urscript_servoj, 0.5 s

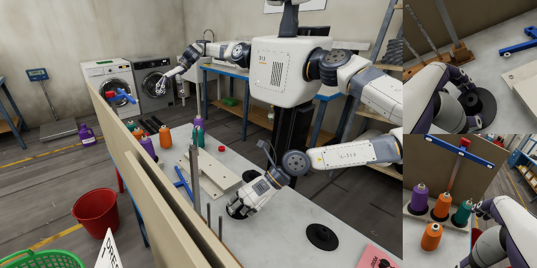R joints 35 92 -31 140 -126 57 -105, 459 -302 237, 25 22 -94, 96 -19 21, 96, tips 15 -12 123, 21 106 124, 4 106 125, -13 107 122, -28 104 102. L joints 53 69 -82 113 35 -32 74, 524 245 20, 8 -36 -93, -100 1 -9, 40, tips 15 -19 124, 24 -75 125, 6 -75 126, -10 -40 66, -21 -39 59. Torso joints 657. Camera 858 555 535, -48 -73 -49, -82 57 -4
servoj([0.6028, 1.6141, -0.5340, 2.4395, -2.1978, 0.9943, -1.8246]) # right
rq_move(0) # right
set_thumb([0.015, -0.012, 0.123]) # right
set_index([0.021, 0.106, 0.124]) # right
set_middle([0.004, 0.106, 0.125]) # right
set_ring([-0.013, 0.107, 0.122]) # right
set_little([-0.028, 0.104, 0.102]) # right
servoj([0.9326, 1.2050, -1.4235, 1.9711, 0.6064, -0.5531, 1.2968]) # left
rq_move(149) # left
set_thumb([0.015, -0.019, 0.124]) # left
set_index([0.024, -0.075, 0.125]) # left
set_middle([0.006, -0.075, 0.126]) # left
set_ring([-0.010, -0.040, 0.066]) # left
set_little([-0.021, -0.039, 0.059]) # left
set_torso([0.657])

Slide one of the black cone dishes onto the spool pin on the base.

servoj([0.6033, 1.6145, -0.5337, 2.4395, -2.1969, 0.9943, -1.8247]) # right
servoj([0.9389, 1.2061, -1.4291, 1.9728, 0.6054, -0.5553, 1.2995]) # left
rq_move(214) # left
set_thumb([0.015, -0.031, 0.124]) # left
set_index([0.024, -0.062, 0.125]) # left
set_middle([0.006, -0.060, 0.126]) # left
